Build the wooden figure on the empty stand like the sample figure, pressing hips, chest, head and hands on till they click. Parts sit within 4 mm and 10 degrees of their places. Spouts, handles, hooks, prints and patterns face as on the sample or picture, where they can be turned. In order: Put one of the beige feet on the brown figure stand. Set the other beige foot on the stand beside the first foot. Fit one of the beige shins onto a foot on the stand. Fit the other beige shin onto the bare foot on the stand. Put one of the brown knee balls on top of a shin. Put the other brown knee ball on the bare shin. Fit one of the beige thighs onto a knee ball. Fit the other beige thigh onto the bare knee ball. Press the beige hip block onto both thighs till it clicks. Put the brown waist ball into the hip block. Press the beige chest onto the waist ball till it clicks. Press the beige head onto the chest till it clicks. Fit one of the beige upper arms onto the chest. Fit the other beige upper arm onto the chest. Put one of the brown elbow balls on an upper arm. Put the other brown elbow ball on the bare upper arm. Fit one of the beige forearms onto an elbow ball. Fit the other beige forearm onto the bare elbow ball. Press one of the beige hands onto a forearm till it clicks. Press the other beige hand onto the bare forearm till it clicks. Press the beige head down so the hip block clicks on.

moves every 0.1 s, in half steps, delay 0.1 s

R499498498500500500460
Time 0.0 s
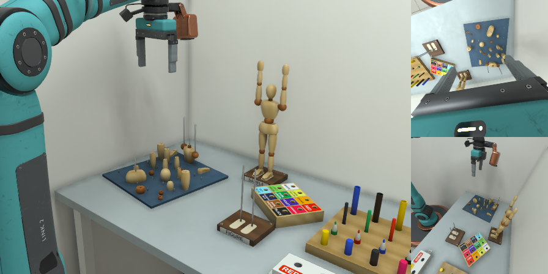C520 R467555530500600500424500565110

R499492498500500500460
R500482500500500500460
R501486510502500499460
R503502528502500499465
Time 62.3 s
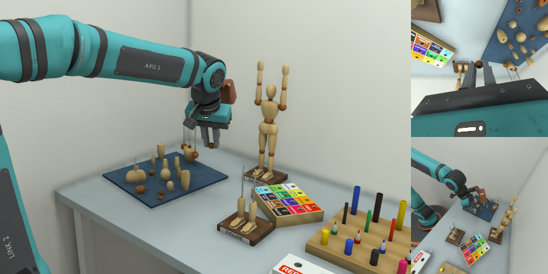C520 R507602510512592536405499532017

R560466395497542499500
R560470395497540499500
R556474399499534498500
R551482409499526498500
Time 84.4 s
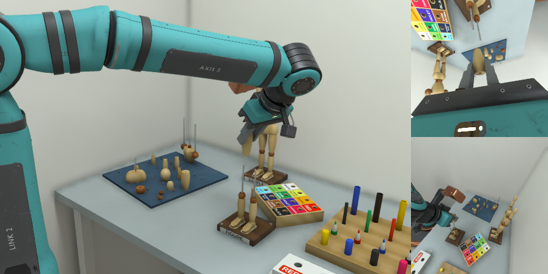C520 R528587477466581547419500441024

R515520476
R506520492
R501514497
R497508499
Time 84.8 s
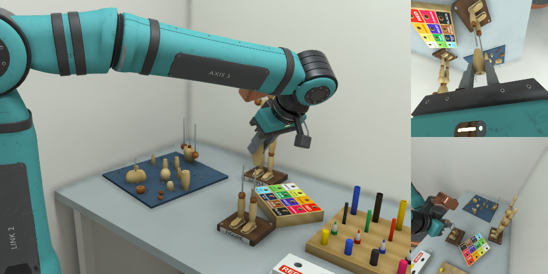C520 R531590473466582547419500441024

hold
hold
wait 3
R496498501
hold
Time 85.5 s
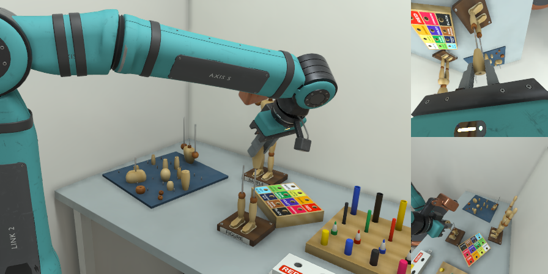C520 R531591473466582547419500441024

R496498501
hold
hold
R496504499
R496510499
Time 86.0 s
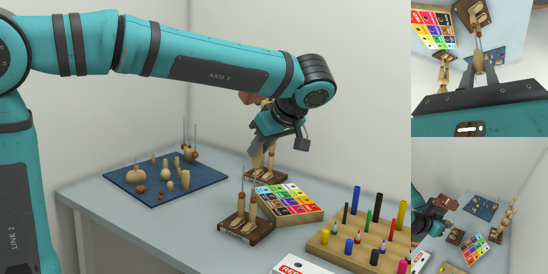C520 R531591473466582547419500441024

R496518499
R497526499
R497546499
R497564499
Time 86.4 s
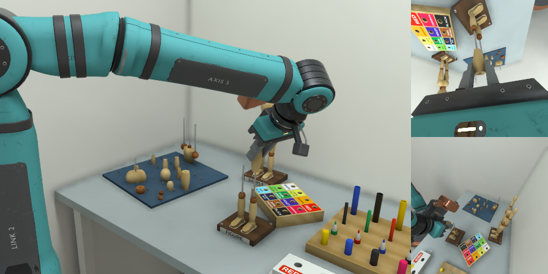C520 R530595473466582547419500441024

R498570501
R497562499
R497544499
R497528499
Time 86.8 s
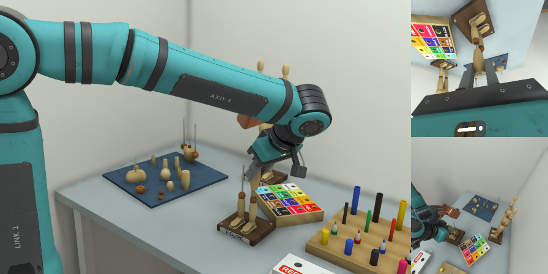C520 R530608473466582547419500441024

R498514501
hold
hold
R497498499500502500514
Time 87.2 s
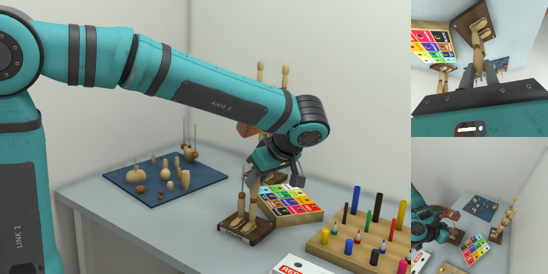C520 R530611473466582547419500441024

hold
hold
hold
R498496501
R498482501
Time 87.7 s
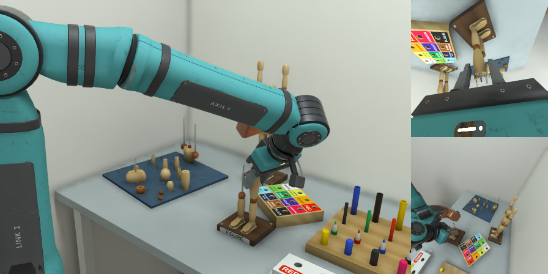C520 R530611473466582547419500442038

R498466501
R497450499
R496444501
R486456513499498498500
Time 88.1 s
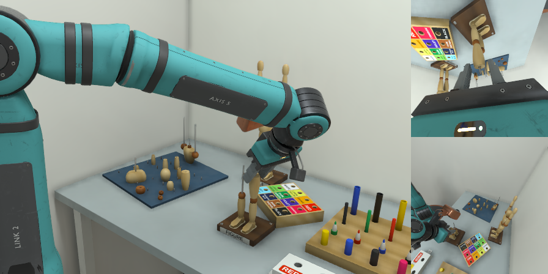C520 R530606473466582547419500442038

R470476531497494497500
R453496550491484492500
R443508562485476488500
R438516567482470485500
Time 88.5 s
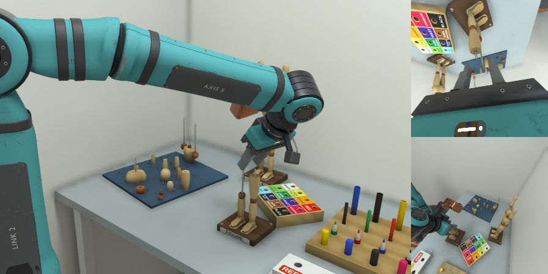C520 R526601478466584543421500438038

R437518570483468480500
R439522569483468480500
R438522567485466480500
R440524567485466480500
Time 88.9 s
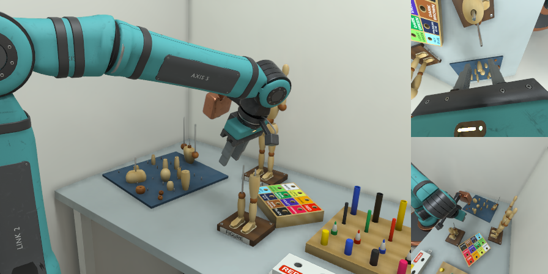C520 R515605491470592526435500424038

R438526567486466477500
R440526567488468477500
R440528567490468476500
R442528566492466475500
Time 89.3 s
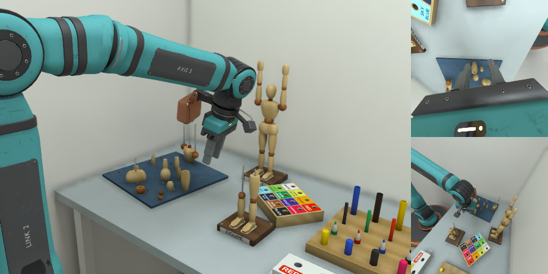C520 R503610504479597510454500411038

R442530566492466475500
R442534566494470477500
R446538560495474480500
R458540546498484488500
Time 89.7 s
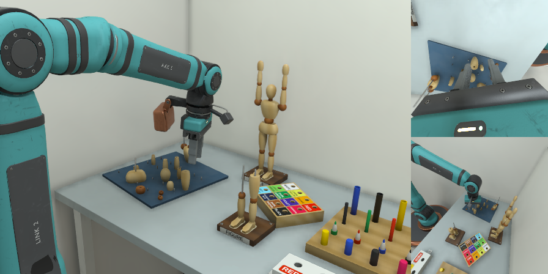C520 R493616517494600501474500403038

R474538528501492496500
R487530513
R497520503
R499510498
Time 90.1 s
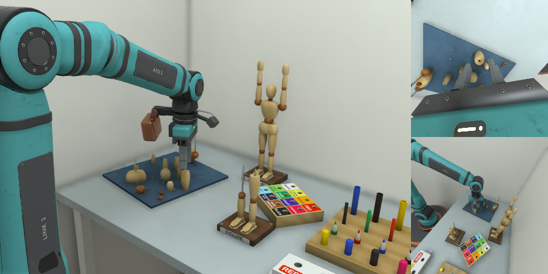C520 R487624524500600500481500402038

R499504498500500500500
hold
hold
R499498498
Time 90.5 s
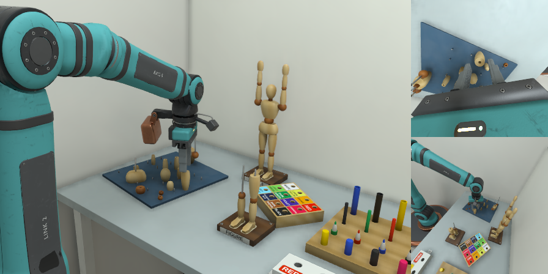C520 R487626524500600500481500402038

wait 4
R501498497
hold
hold
hold
R501510496
R501524496
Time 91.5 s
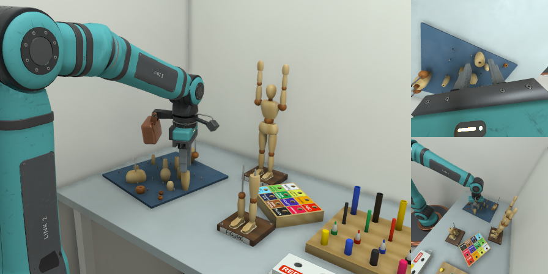C520 R487626524500600500481500402038

R501534496
R499536498
R499526498
R499516498
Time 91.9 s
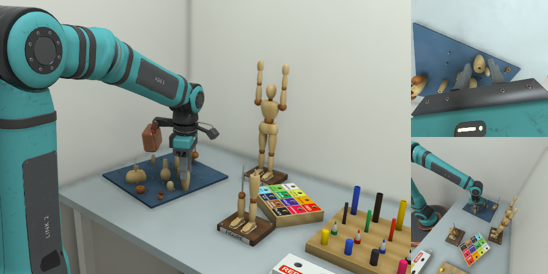C520 R487632524500600500481500402038

R499508498
hold
hold
hold
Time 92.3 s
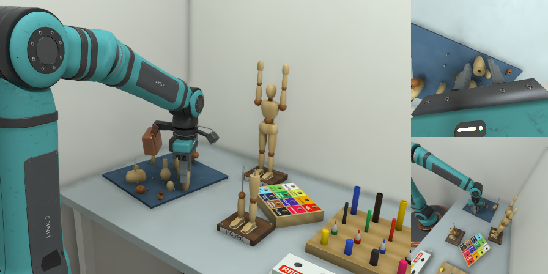C520 R487634524500600500481500402038

R499498498500500500462
hold
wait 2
R500496500
R499482498
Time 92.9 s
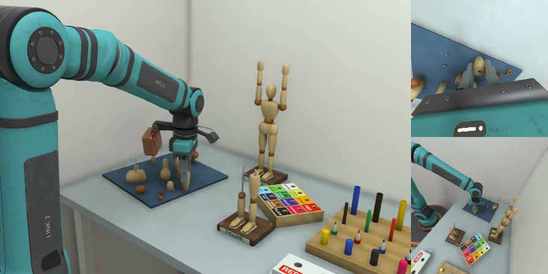C520 R487634524500600500481500402025

R501468497
R507454489
R516446478
R531434460
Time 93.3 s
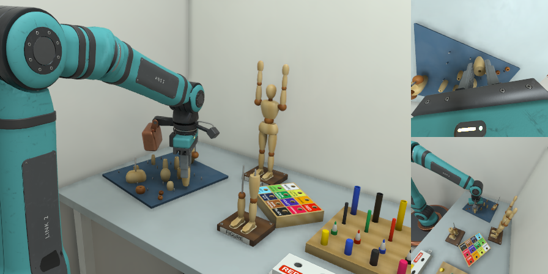C520 R488630523500600500482500402025

R545426440
R556422428500498500500
R560422423
R564424421499498498500
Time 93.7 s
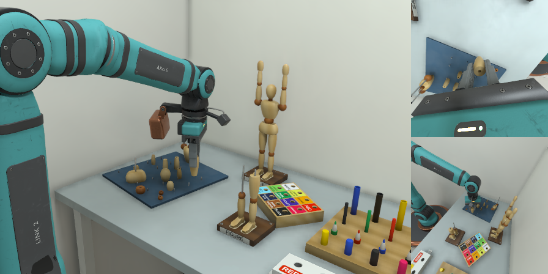C520 R495617514499600501482500402025

R564426419
R565426417
R565428417
R567430416499498498500
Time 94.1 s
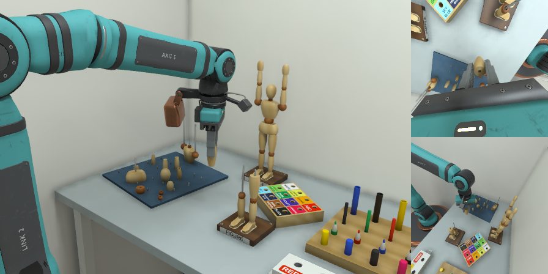C520 R507603499500600501483501401025

R567434418
R560444423
R552458434
R537482454497500499500
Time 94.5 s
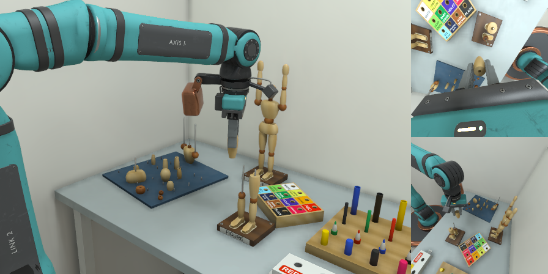C520 R521590482500600501484501401025

R522504471
R508516487
R503516495
R499510498
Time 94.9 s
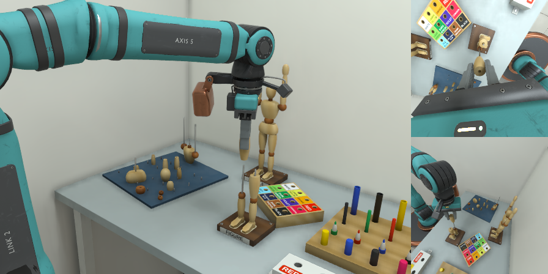C520 R525590477500600500484500401025

hold
R497500499
hold
hold
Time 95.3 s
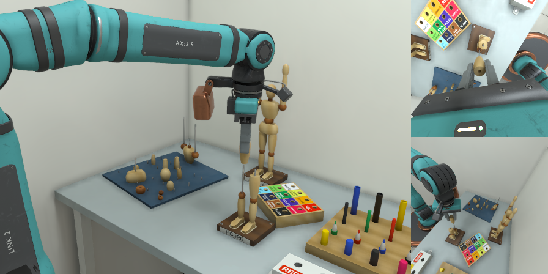C520 R525592477500600500484500401025

hold
R498504501
R496512501
R496518501
R497524499
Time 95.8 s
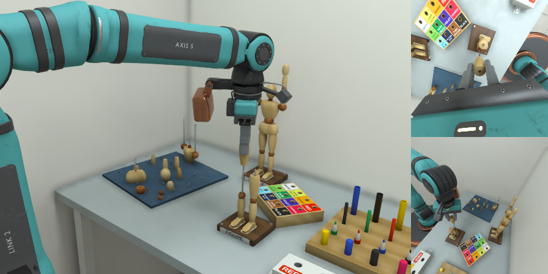C520 R525593477500600500484500401025

R499544498
R499564498
R497572499
R498566501
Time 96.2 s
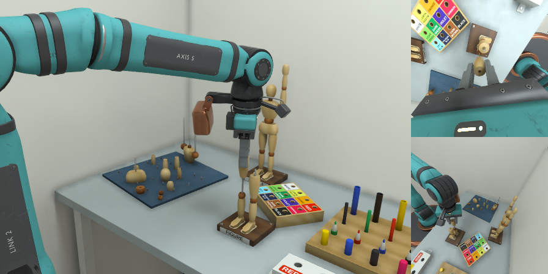C520 R525603477500600500484500401025

R497548499
R497530499
R497512499
hold
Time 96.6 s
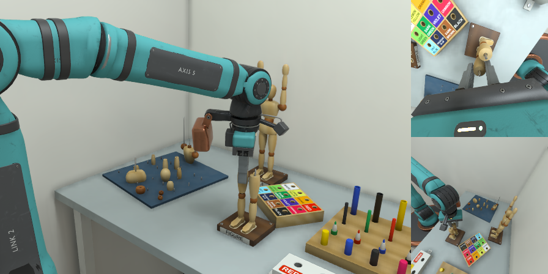C520 R524612477500600500484500401025

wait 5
R498498501
hold
hold
R498498501500500500522
hold
hold
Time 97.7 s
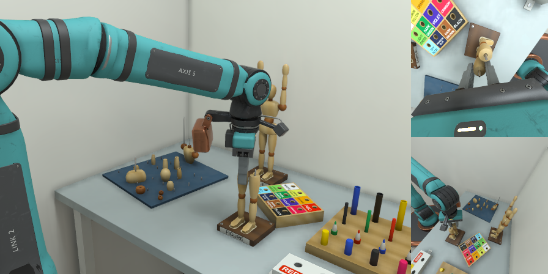C520 R524612478500600500484500401043

hold
R497490499
R497476499
R497462499
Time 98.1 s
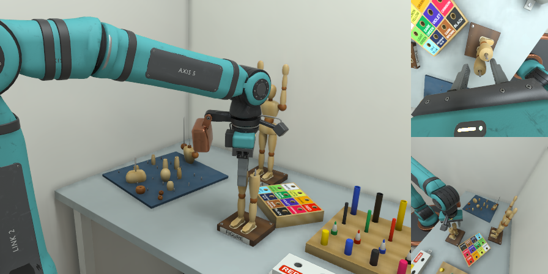C520 R524611478500600500484500401047

R497452499
R488456508
R471468520500498500500
R448482539500494500500
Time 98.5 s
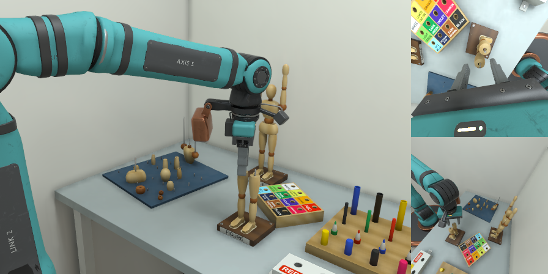C520 R524604478500600500484500401047

R424492555500490500500
R410502566500486500500
R404506573503482501500
R404510573503480501500
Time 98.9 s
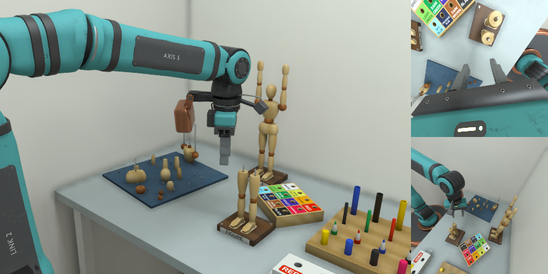C520 R509603489501600500491500400047

R402512573501480502500
R402514573501480502500
R402516573501480502500
R402516573503480501500
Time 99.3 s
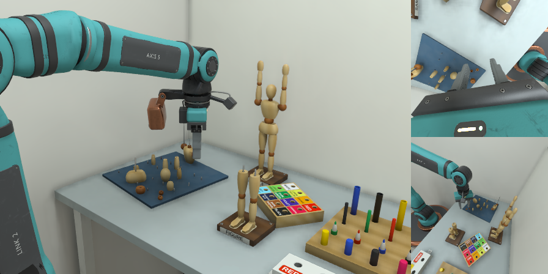C520 R494605502500600500502500400047

R402516573503480501500
R404516573501480502500
R404518573501480502500
R404520573501480502500
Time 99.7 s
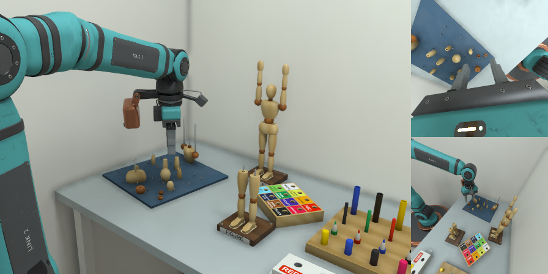C520 R476608516500600500515500401047

R404522573503480501500
R407524569502482499500
R414528565500486500500
R433532550501490502500
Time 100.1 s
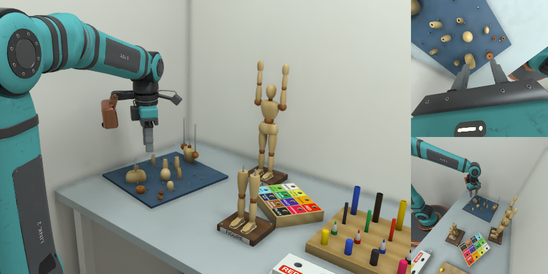C520 R458612529501600500527500404047

R458534533
R481530513
R493520504
R498512501
